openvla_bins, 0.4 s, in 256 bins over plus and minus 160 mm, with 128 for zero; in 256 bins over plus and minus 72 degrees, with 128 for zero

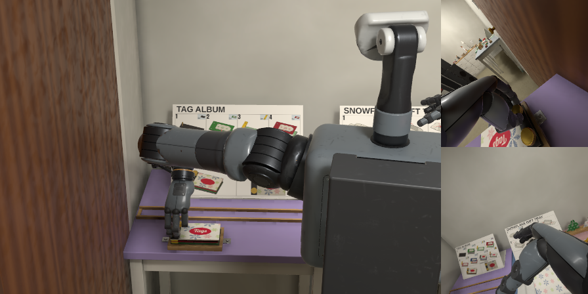R 503 -81 1534, -79 33 51, 39 -38 84, 96, tips 17 -13 122, 29 106 123, 6 107 125, -18 107 121. L -127 228 1740, 0 90 43, 10 -43 90, 18, tips 18 -30 123, 25 -66 124, 6 -64 124, -13 -40 64. Base. Camera 1787, -1 -91 -42

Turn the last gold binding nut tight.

128 128 128 128 128 128 255 128 128 128 128 128 128 128 128 128 128 128 128 129 128 128 128 204 163 8 128 126 127 128 131 128 128 129 128 128 128 125 128 128 128
